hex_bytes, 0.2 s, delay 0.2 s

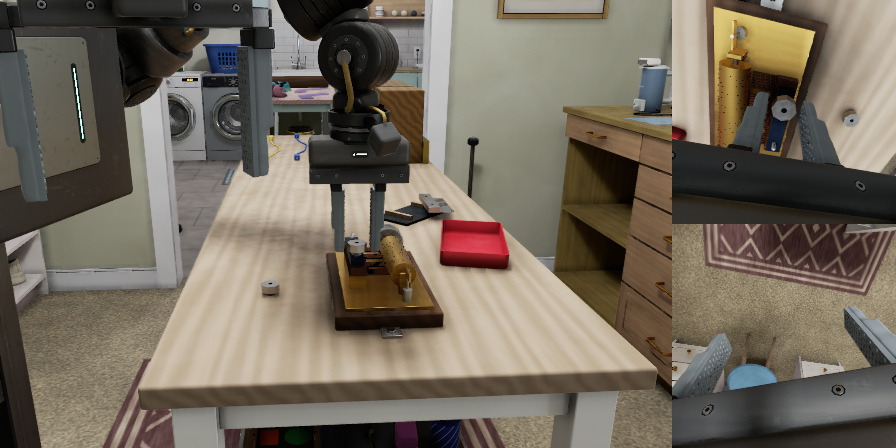R -103 67 329, 0 100 0, 89 0 46, 110. L 24 227 662, 0 100 0, -100 0 -5, 31. Camera 307, 0 30 95, 100 0 0

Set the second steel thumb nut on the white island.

8008008008008008000007F78018017FE7FDD08B90
